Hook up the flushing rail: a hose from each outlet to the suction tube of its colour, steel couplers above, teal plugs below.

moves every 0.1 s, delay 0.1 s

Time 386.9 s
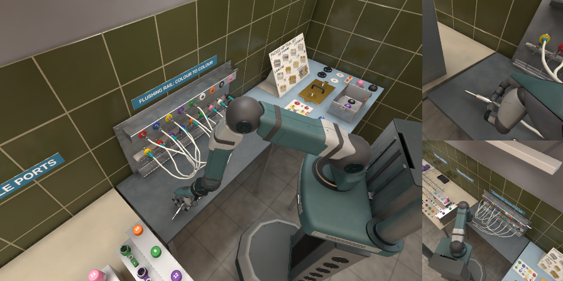C549 R475741357488593464418511556000t518538606i519554607m507545562e526606361

R553491506499502491500t503523484i505479484
R551488513499504492500t504525482i506478482
R548485520499507492500t504526481i506477481
R546482525499509492500t504525481
R542480530498511492500
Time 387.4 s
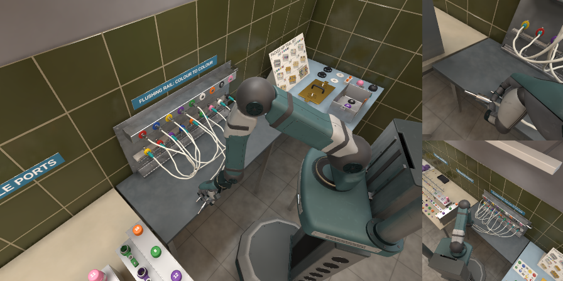C549 R502735363498593463425523562000t518538606i519554607m507545562e532594365

R539478534498513492500
R536477537497516493500
R534476539497517494500
R530476541497518495500
R526476541497519495500
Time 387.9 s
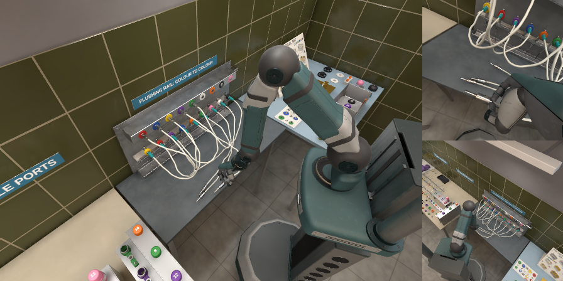C549 R522723380499591459447534577000t518539606i519554607m507545562e545580377

R523476541496519496500
R520476541497519497500
R518477542497519497500
R516477543496519497500
R514476543496519498500
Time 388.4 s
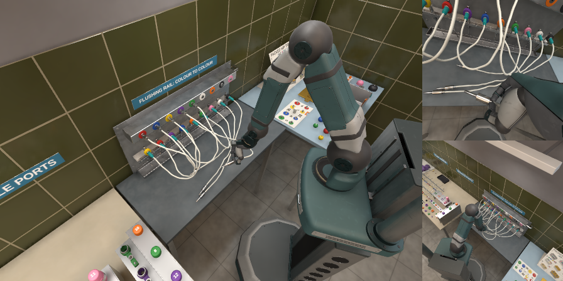C549 R532711400489589455478542588000t518539606i519554607m507545562e563568385

R513476543496519498500
R510477544496519499500
R508477544496519499500
R506477544496518499500
R504477545496518500500t504524483i505478483
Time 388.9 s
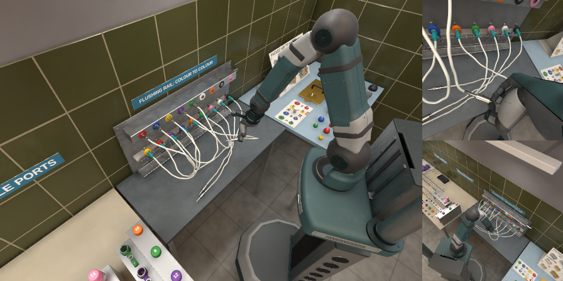C549 R536699422476586455510549587000t518539606i519554607m507545562e576563387

R501478545497519500500t504522485i505479485
R498480545497519500500t503518488i504482488
R494481545497519501500t503520487i504481487
R490482544497519501500t504522485i505479485
R486484543497519501500t504525482i505477482
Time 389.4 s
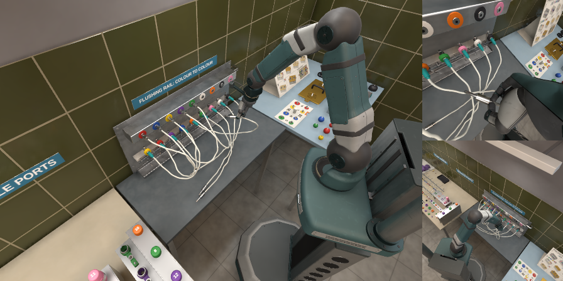C549 R534687445460583461538554575000t518538606i519554607m507545562e580564392

R482486543498518502500t504526481i505476481
R477490542500518503500
R474493538500517504500
R476496530501513503500i505476481
R481499521501508502500
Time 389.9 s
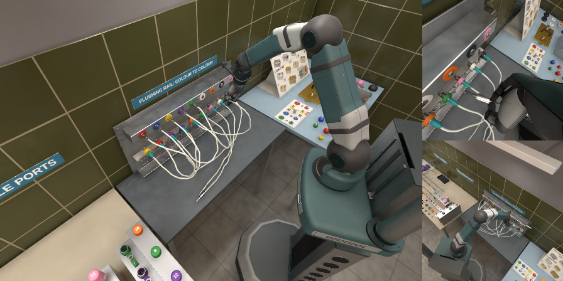C549 R522681467446580473557558558000t518539606i519554607m507545562e575571400

R490500511
R497500503501501501500
R500499500t504524482i505477482
Rt503521486i504480486m500500499
R500500500t502517489i503483489m500501498
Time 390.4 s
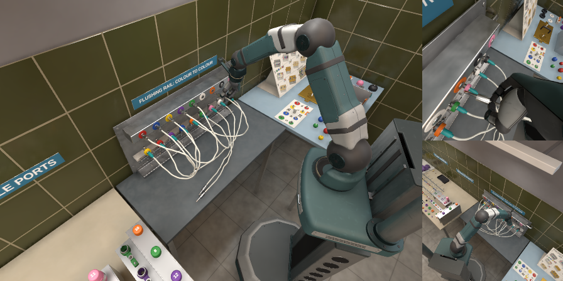C549 R518681471443579477559559556000t518539606i519554607m507545562e573574403

Rt502514492i503487492
Rt502513493i502487493m500501500
Rm500500501
hold
hold
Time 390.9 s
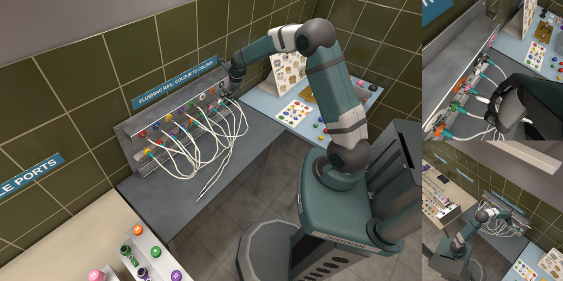C549 R518681471443579477559559556000t518538606i520554608m507546561e573574403

hold
Ri502487492m500499501
R500500500500501500500
R499500501500505501500
R498500501500509502500
R498499501500510503500
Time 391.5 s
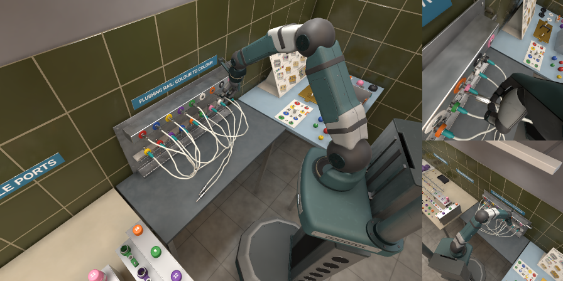C549 R518681472442579479560559554000t517538607i519554608m507545562e573574403

R498499501501508502500
R498500502500504501500
R497500503
R496500504
R497500503
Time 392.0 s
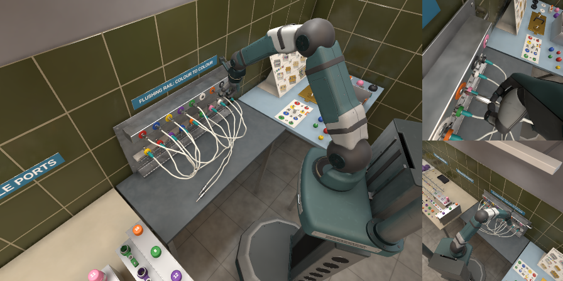C549 R516681473438577486564561547000t517538607i519554608m507545562e572574403

R498500502
hold
hold
R499500501
R496499504
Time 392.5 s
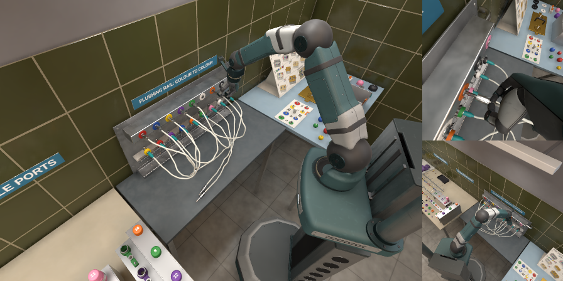C549 R515681474438577485564561547000t517538607i519554608m507545562e572575403

R493500507
R491500508
R490500509t502515491i503486491
R489499510501499500500t503517489i504484489
R489500510t504520487i504481486
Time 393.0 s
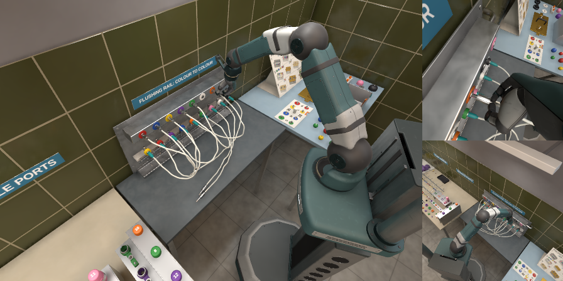C549 R512681476438577485564561547000t516538606i519554608m507545562e570577405

R487499512t505522485i505479484
R486500513t505524483i505477482
R490500509t505526481i506476480
hold
R491499508501499500500
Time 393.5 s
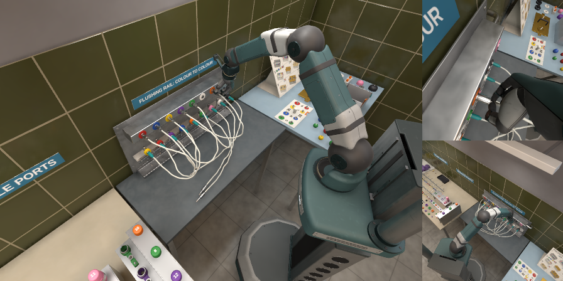C549 R510681478438577485564561547000t516539606i519555608m507545562e569580407

hold
R492499508
R494499506
R497499503
R500499501
R502499498500500500500
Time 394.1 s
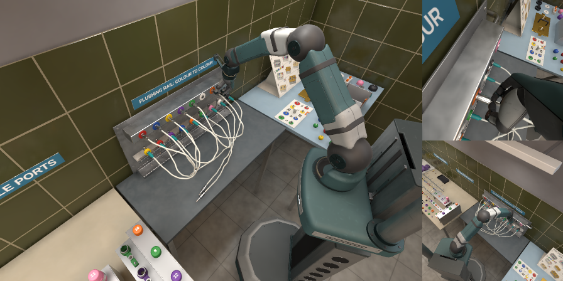C549 R510681478438577485563561548000t516539606i519554608m507545562e569579407

R503500498
hold
hold
hold
Rt505523483i505478483m500500501
Rt503512492i503489492m500499505
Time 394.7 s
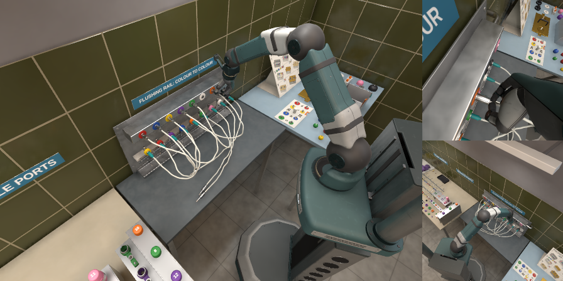C549 R510681478438577485564561548000t517539606i519554608m507545562e569579406

Rt502498499i500503498m500501507
Rt501493501i499508500m500499509
Rt501492501i499509500
hold
Rt500498500i500502500m500500502
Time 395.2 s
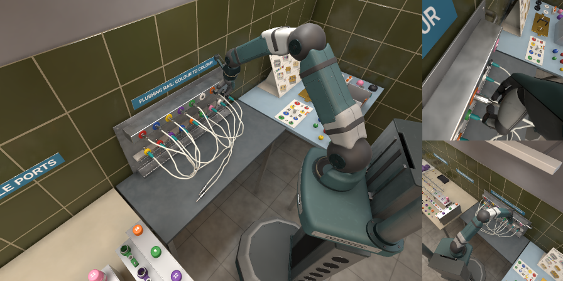C549 R511681478438577485564561548007t518532606i518562607m507544572e570578406

hold
R503496500
R509489500500501500500
R513485498
R514485494501499500500
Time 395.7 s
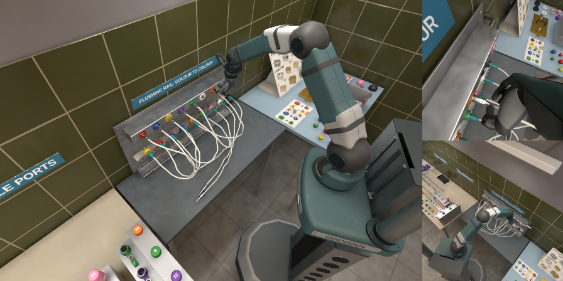C549 R513678478438577486564561547008t518531606i518563607m507544574e571577405

R513486483502494500500
R511487468503488499500
R509491456504484499500
R507496451504482498500
R506501450503481498500
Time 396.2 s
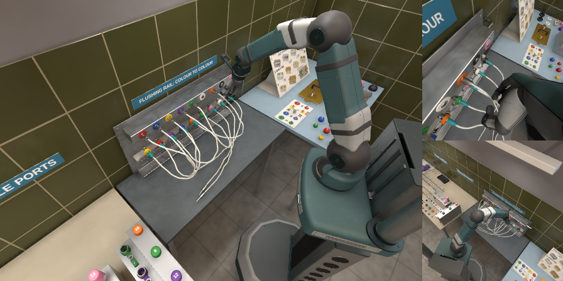C549 R520673463441578479555557561008t518531606i518563607m507544574e577567395

R504505451503481498500
R503509452503481498500
R502512452504481498500
R501515454504481499500
R500517455504481499500
